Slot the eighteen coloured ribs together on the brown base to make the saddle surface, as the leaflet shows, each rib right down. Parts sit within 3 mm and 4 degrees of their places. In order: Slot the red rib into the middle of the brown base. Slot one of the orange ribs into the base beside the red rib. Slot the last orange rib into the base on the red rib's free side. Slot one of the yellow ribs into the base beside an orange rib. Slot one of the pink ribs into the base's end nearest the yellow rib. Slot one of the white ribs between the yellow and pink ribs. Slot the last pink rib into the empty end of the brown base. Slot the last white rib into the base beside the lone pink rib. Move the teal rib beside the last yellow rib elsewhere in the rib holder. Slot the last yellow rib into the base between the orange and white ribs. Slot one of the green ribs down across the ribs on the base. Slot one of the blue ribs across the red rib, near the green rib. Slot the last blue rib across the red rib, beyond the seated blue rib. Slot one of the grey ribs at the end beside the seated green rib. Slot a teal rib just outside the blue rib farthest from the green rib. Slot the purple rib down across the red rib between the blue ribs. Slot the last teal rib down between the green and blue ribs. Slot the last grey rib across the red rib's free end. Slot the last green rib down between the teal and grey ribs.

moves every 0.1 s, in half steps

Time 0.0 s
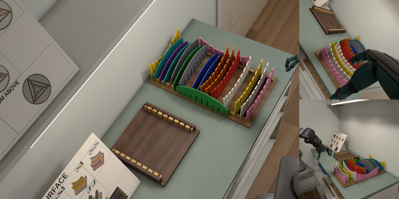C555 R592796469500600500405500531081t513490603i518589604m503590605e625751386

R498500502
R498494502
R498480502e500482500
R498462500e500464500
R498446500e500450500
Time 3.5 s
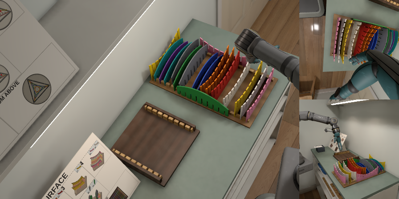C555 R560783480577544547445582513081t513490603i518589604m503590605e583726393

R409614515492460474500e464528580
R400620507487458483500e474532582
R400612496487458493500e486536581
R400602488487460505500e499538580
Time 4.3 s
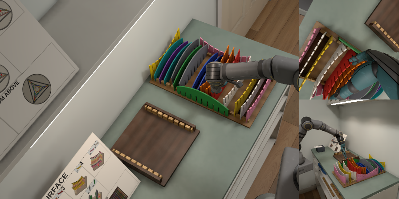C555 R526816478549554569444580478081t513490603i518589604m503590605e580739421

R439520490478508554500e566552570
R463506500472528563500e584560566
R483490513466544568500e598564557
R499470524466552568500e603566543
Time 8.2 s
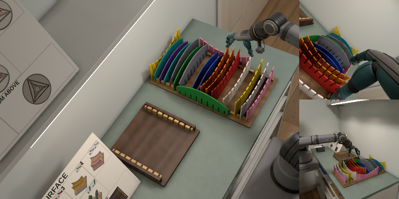C555 R543806507496600503417495555081t513490603i518589604m503590605e617767433

R482530490503500505500t500507501i500493501m500492500
R465560480508500512500t500511501i500489501m500488500
R455582474511500517500t500513500i500488500m500488500
R446598467512500519500t500512500i500489500m500488500e517530496
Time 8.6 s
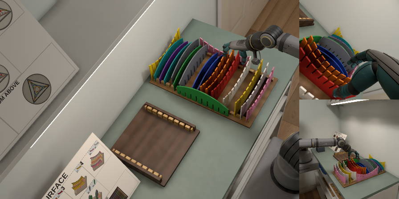C555 R537817504489599508417487555061t513503605i518576605m503577605e619770432

R444598467512500519500t500512500i500489500m500488500e507528504
R451582471511500517500t500513500i500488500m500488500
R464558478508500512500t500513500i500489500m500488500
R480532487t500511500i500488500m500488500
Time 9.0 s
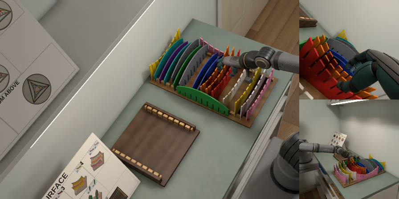C555 R529830499480597513419476554031t513518605i518561606m503561605e620773432

Rt500510500i500489500m500489500
Rt500503500i500494500m500495500
Rt500504500i500496500m500496500
Rt500501499i500497499m500499499
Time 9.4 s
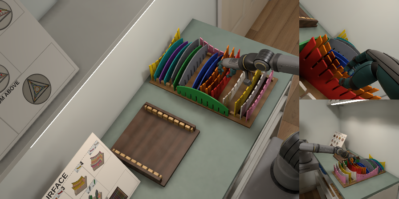C555 R529831499480597514419475554016t513524605i518553606m504553605e620772433

Rt501511497i500492497m500495498
Rt500501500i500499500m500499500
Rt500507498i500496499m500498499
R500500502t501512496i499493498m500496499
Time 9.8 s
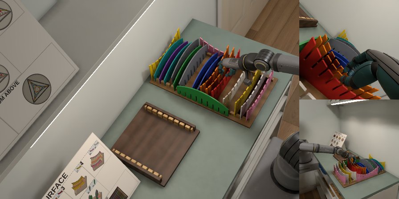C555 R529831499480597514419475554006t513531603i518548604m504550604e620772433

Rt500498501i500503501m500501501
hold
hold
R500508500503500505500
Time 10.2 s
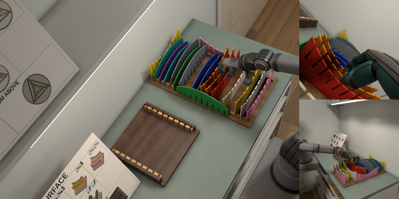C555 R529831499479597514419475553011t513528604i518551605m503552605e620773433

R500518500505500507500
R498532500506500510500
R498540500
R498540500
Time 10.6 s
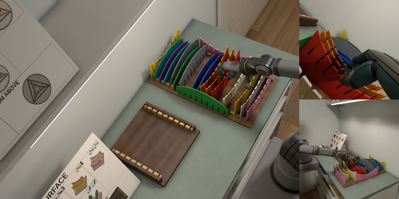C555 R529837499475595516420470553012t513527604i518552606m503552605e620775433

R498530502502500502500e501520506
R500518500e502514502
R500508500
hold
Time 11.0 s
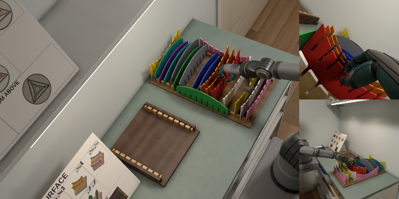C555 R529840499474595517421469552012t513527604i518552606m503552605e620777433

Rt500503500i500496500m500497500
Rt500505500i500494500m500495500
Ri500494500m500494500
Rt500505500i500493500m500494500
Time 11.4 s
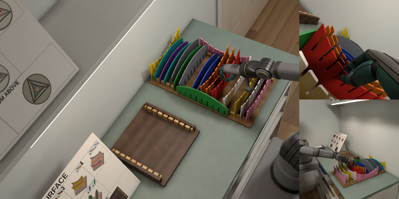C555 R529840499474595517421469553003t513531605i518547606m503547606e620777433

Rt500504500m500494500
Rt500504499i500497499m500499499
Rt501509497i499495497m500499498
Rt501513494i499493496m500498497
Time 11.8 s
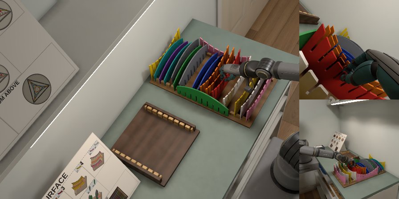C555 R529840499474595517421469553000t513532605i518545606m503546605e620777433

Rt501512495
Rt501512496i499490497m500494498
Rt501511496
hold
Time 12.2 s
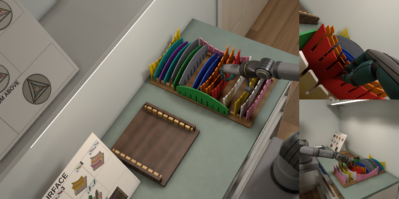C555 R529840499474595517421469553000t513533604i517544606m503545606e620777433

hold
R498484500503500497500
R498466500505500495500
R498440500504500493500
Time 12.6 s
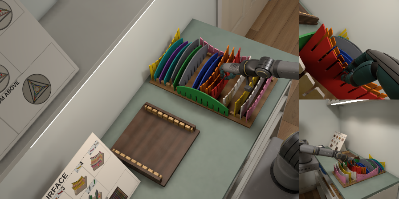C555 R529837499476595519420470552000t513532604i517544606m503545606e620774433

R498422502498500491500
R497398503494500489500e498470489
R496382501493500486500e494466490
R491378496493500486500e485458493
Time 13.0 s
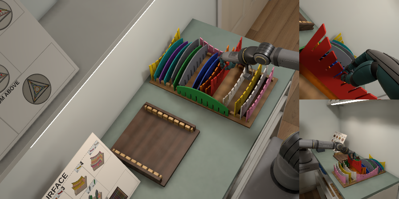C555 R529819499483597516418477553000t513532604i517544606m503544605e620768431

R480386487493500486500e477452495
R459412471494500489500e467448499
R437438453495500493500
R416468436
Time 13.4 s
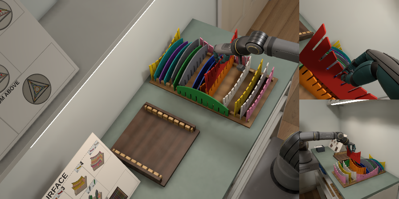C555 R522804493489599513417484554000t513532604i517544606m503544605e615759430

R404488425
R397500418500502500500e436436494
R396504415
R396504415
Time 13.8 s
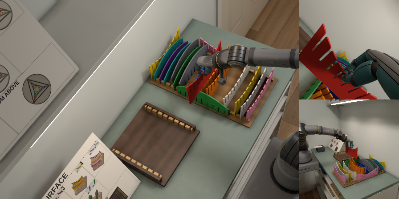C555 R504804479489599513418484555000t513532604i517544606m503544605e604748429

R393504417
R393504417e406450487
R393504417e406460487
R396502415e406470489
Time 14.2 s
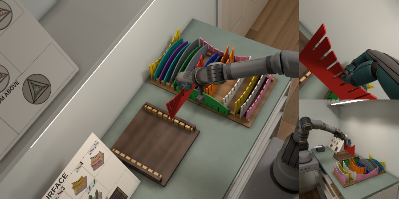C555 R486805464489599513418484554000t513532604i517544606m503544605e588738427

R396502415e406480491
R395500417500502500500e407490496
R395502417e406502500
R399502420e409510504
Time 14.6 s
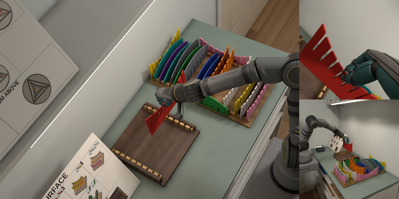C555 R467805450490599513418485555000t513532604i517544606m503544605e571736426

R404506423e413518505
R417522432e416526508
R430542446
R454552465
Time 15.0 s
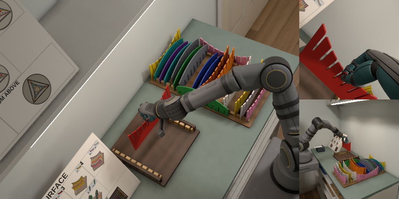C555 R453810438490599513418485555000t513532604i517544606m503544605e556740427

R477552483
R493534492
R500516498
hold
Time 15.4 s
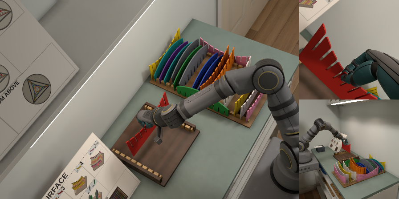C555 R451816436490599513418484555000t513532604i517544606m503544605e551743428

hold
hold
Rt500513495m501497498
hold
hold
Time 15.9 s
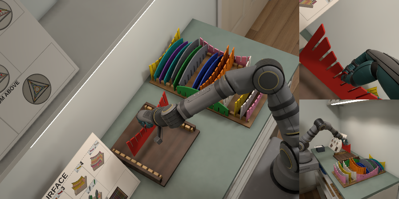C555 R451816436490599513418484555000t512532604i517544606m503545605e551743428

hold
hold
R500512502499500504500
R500528502501500506500
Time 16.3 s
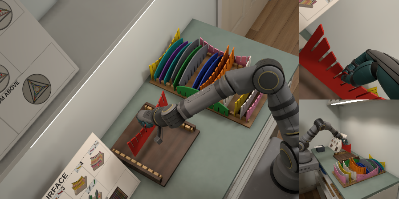C555 R451816437489599513418484555000t512532604i517544606m503545605e551743428

R498546502501498506500
R500556502501500506500
R500554500
R500546500
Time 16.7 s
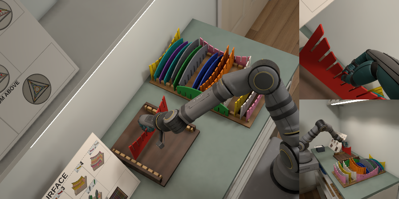C555 R451825437485598513419481555000t512532604i517544606m503545605e549746430

R500528500
hold
hold
R502500500
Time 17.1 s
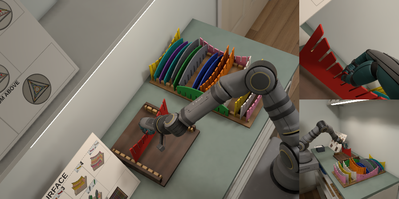C555 R451828437485598513419480555000t512532604i517544606m503545605e547748431

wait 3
R500500502500502500500
R500504502
R500508500
R502510500t502512495
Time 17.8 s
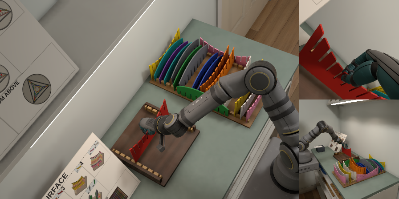C555 R451829437485598513419480556000t512532604i517544606m503545605e547748431

R502510500
R500508500502500500500
R500508500e496510507
R498506498
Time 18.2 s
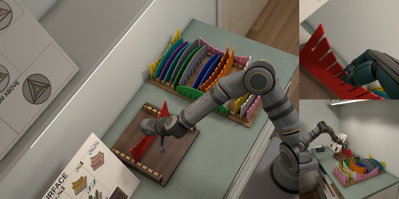C555 R451831436485598514419480556000t512532604i517544606m503545605e546749432

R498504498
R498504498498500502500
R500504500495500503500
R501506504495500503500
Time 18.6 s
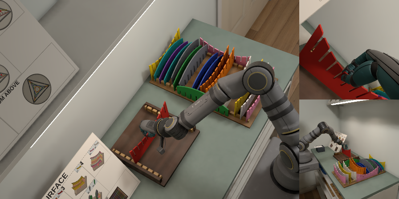C555 R451832436484598513420480556000t512532604i517544606m503545605e546750433

R501504506495500503500
R503504505
R504502501
R504502501
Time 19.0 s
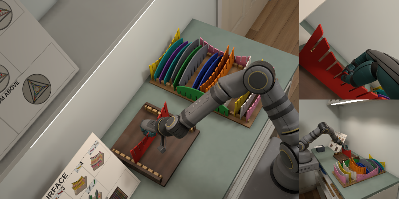C555 R451833437483598511420480556000t512532604i517544606m503545605e547751433

R502502500
R500502502
hold
hold
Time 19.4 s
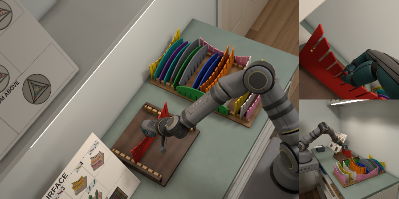C555 R451833437483598511420480556000t512532604i517544606m503545605e546751434

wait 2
R500504500
R500508500
R500512500
R502512502
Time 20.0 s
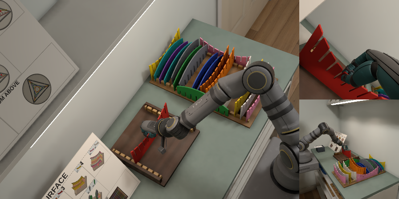C555 R451835436483598511420480556000t512532604i517544606m503545605e546752434

R502512502
R502512502
R500512500
R500512500t501509497i500493497m500498499
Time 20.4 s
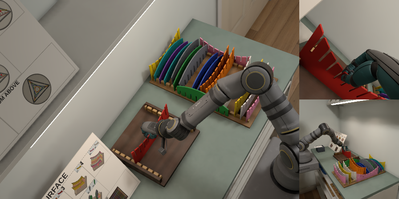C555 R451837437483598511420480556000t512532604i517544606m503545605e545753435

R500508500t500503499i500498499m500499500
Rt500499500i500501500m500501500
R500500500t500499500i500501500m500501500
Rt500498500i500502500m500502500
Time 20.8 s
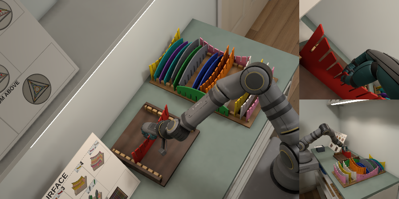C555 R451838437483598511420480556003t512530604i517545606m503546605e545754435

Rt500498500i500502500m500503500
Rt500495500i499506500m500505500
Rt501497500i500506500
Rm500503500
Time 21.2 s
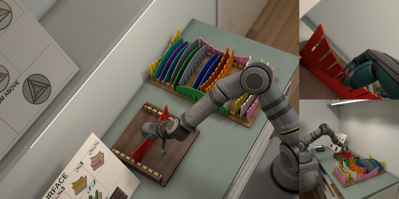C555 R451838437483598511420480556012t512527604i517551606m503551605e545754435

hold
hold
Ri501500500
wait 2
Re504512511
R500500500e512530529
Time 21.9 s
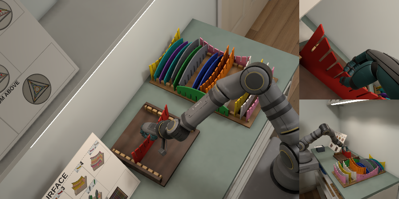C555 R451838436483598511420480556013t513526604i518552606m503552605e545754435

Re519550543
Re522562548
Re523568546
Re518566539
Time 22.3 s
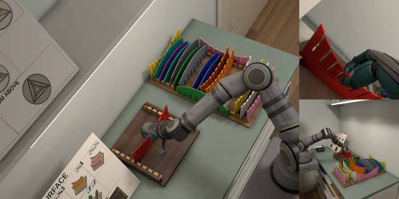C555 R451838436483598511420480556013t513526604i518552606m503552605e548764443

hold
hold
hold
hold
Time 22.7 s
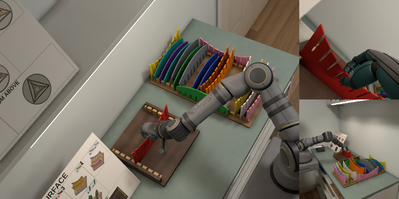C555 R451838437483598511420480556013t513526604i518552606m503552605e550769446

R502482500
R502462502
R502434502
R505416505e525460491
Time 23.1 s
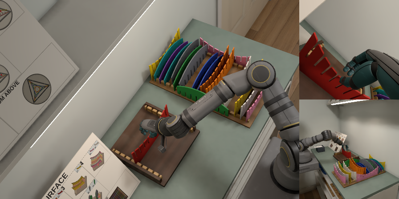C555 R451831437483598511420480556013t513526604i518552606m503552605e551766445

R517412516e540458495
R536422533502500500500e557464500
R557448549502500502500
R574472564503500505500
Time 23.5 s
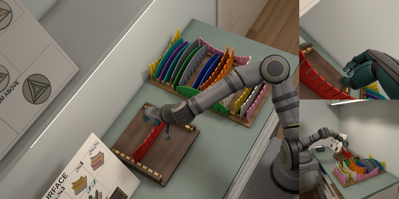C555 R458819443482598512420479556013t513526604i518552606m503552605e560759445

R586490576
R592498582503498503500
R596500587503498503500e611502498
R597500587503498505500
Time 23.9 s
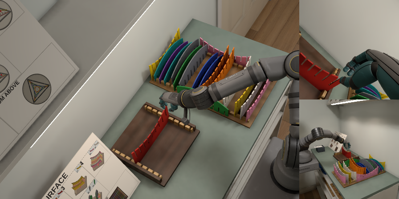C555 R474818457480597514420475555013t513526604i518552606m503552605e578757446

R596500587503500505500
R597502587503500505500
R596502585
R597500587503498503500
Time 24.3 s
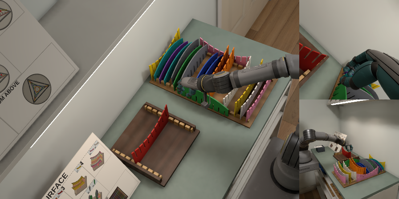C555 R491818472477596515421472554013t513526604i518552606m503552605e596758442

R596500587503498505500
R596500587503498505500
R596500587503500505500
R596502585503500505500e541502470
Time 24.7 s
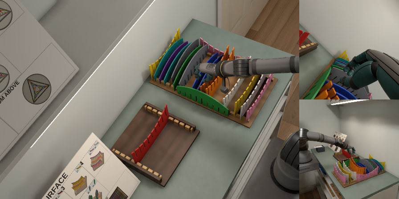C555 R507818488474595517421469553013t513526604i518552606m503552605e606756435

R592506582505500505500e556548488
R584514576e563586502
R568540562
R549564546502498500500
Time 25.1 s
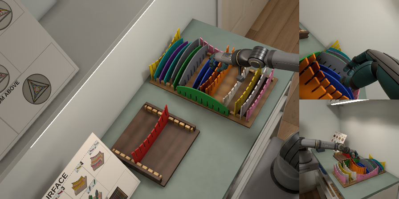C555 R521822500471594518422466552013t513526604i518552606m503552605e616767434

R527570526
R512560511502500500500
R502536502
hold
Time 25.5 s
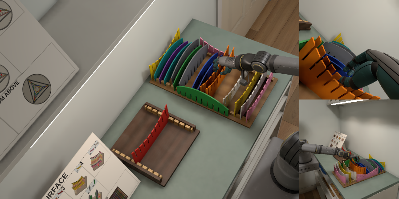C555 R524832503471594519422465552013t513526604i518552606m503552605e618774435

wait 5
R498500500
hold
hold
hold
R498512500
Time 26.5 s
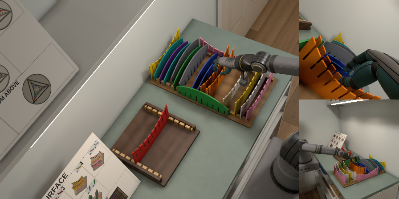C555 R524832502471594519422466552013t513526604i518552606m503552605e617773436

R498526498
R500538498e496512507
R500540500e494512509
R500534500
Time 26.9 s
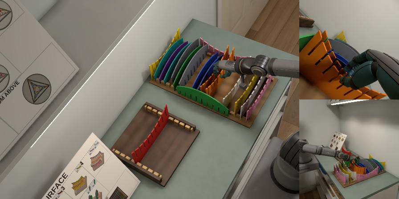C555 R524837502471594519422465552013t513526604i518552606m503552605e616774437

R498526500
R498514500
hold
hold
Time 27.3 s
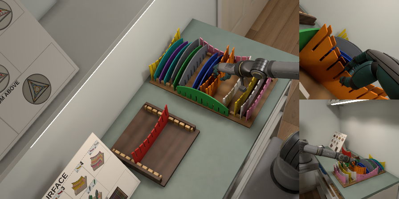C555 R524841502471594519422466552013t513526604i518552606m503552605e615774437

Rt500502501i500496500m500497500
Rt500504501i500494500m500495500
Rt500505500i500493500m500495500
Rt500507500i500493500m500494500
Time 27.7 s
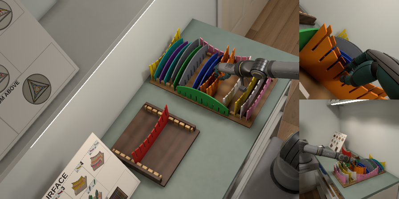C555 R524841502471594519422466552004t513530605i518546606m503547606e615774438

Rt500507499i500495499m500494499
Rt500503499m500499499
Rt500507497i499494498m500499499
Rt501512495i499492496m500498498
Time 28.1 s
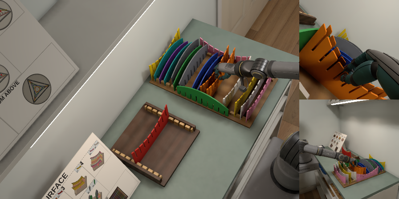C555 R524841502471594519422466552000t513532604i518544606m503545605e615774437

Rt501513495i499491496m501496498
Rt501513495i499490496
R500498500
R498484500502500498500m500496498
R498466500503500495500
R498442500502500492500
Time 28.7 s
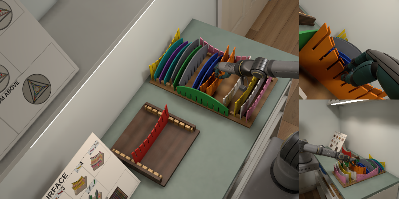C555 R524839502472594520421466551000t513532604i519544606m504545605e615772437

R498422502498500489500
R498398502495500487500
R496380499491500484500
R493372496491500484500e490462490
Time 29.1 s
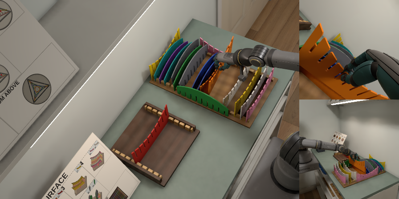C555 R524822502479596518419473552000t513532604i519543605m504545605e615766434

R486378491491500484500e481460494
R469400473493500486500
R449426452494500489500
R429458431t503513496i498492497
